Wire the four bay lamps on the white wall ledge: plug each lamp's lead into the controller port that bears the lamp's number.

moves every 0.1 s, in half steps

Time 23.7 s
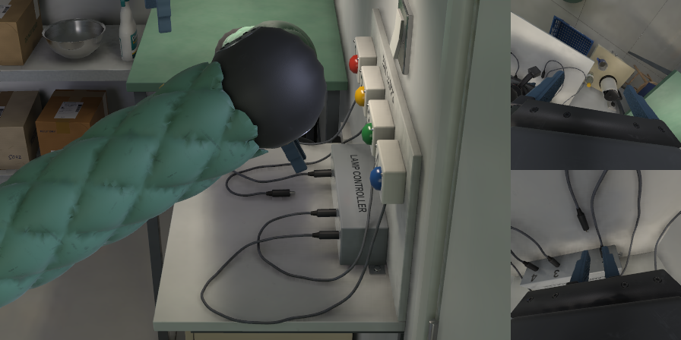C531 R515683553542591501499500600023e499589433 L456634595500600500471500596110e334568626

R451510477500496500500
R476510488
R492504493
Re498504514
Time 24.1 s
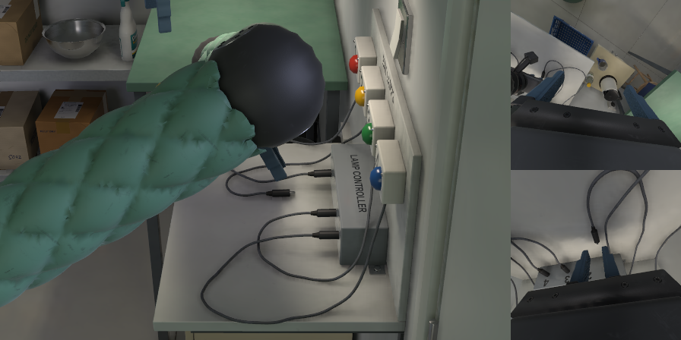C531 R508685550542591501497500600023e499588432 L456634595500600500471500596110e334568626

R498496497
hold
hold
hold
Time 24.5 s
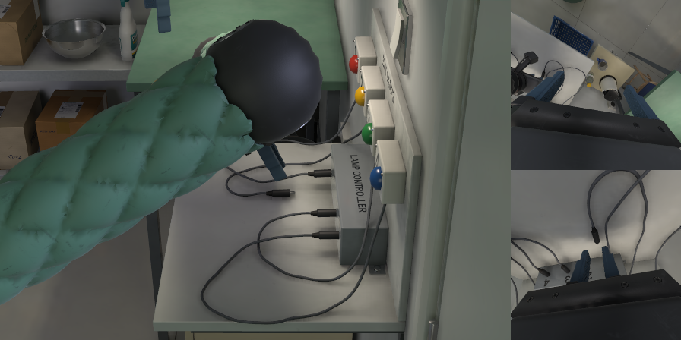C531 R508685550542591501497500600023e498587432 L456634595500600500471500596110e334568626

R499514496
R499528496
R498534497
R497530500499500498500
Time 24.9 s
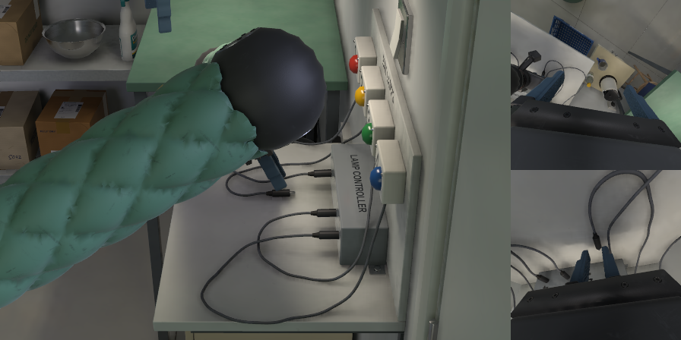C531 R508691550542591501497500600023e499590433 L456634595500600500471500596110e334568626

R497526502
R498520504
R498514501
R500508500
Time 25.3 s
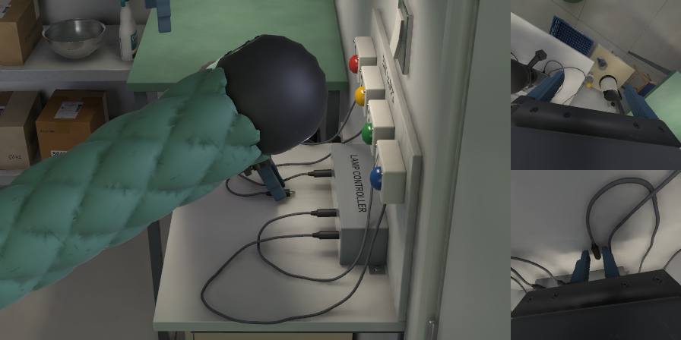C531 R508696551543590501498501600023e500593436 L456634595500600500471500596110e334568626

R499502498
hold
R499498498500500500477
hold
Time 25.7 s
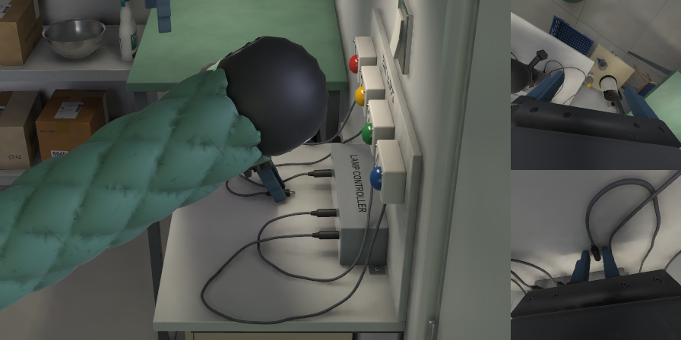C531 R508696551543590501498501600023e500593436 L456634595500600500471500596110e334568626

hold
hold
hold
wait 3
R501480494
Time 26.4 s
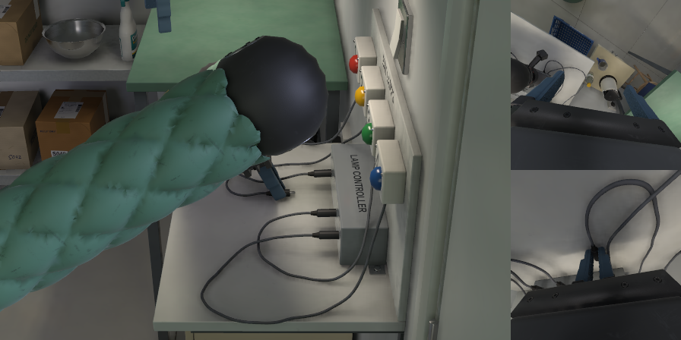C531 R508696551543590501497501600011e500593436 L456634595500600500471500596110e334568626

R503462490500502500500
R514458475500504500500
R525468460500504500500
R540484456502506499500
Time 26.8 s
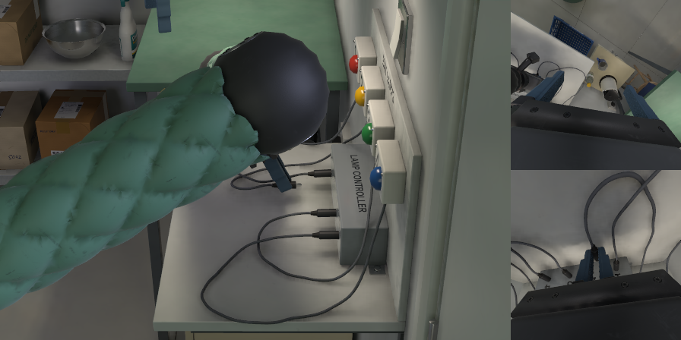C531 R511689546543590499500501600011e500590430 L456634595500600500471500596110e334568626

R548502465e510512480
R545506480500502500500
R536500491
hold
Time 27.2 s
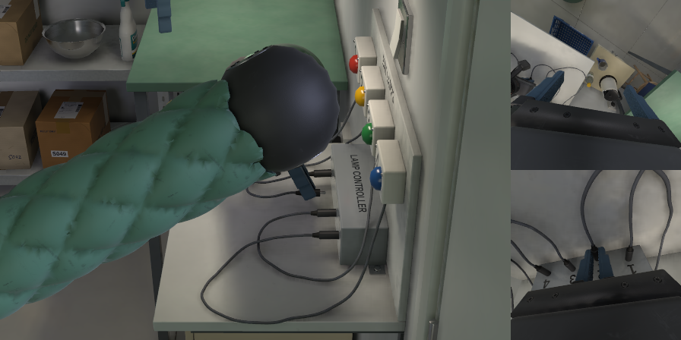C531 R521690542543590499502500600011e502591425 L456634595500600500471500596110e334568626

R503496498
hold
hold
hold
